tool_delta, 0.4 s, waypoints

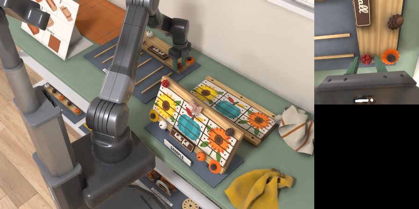R 87 1192 1370, 1 100 0, 72 -1 69, 46. Base. Camera 1229, -1 73 68, 100 2 0

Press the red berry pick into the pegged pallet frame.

R500500499500500500454
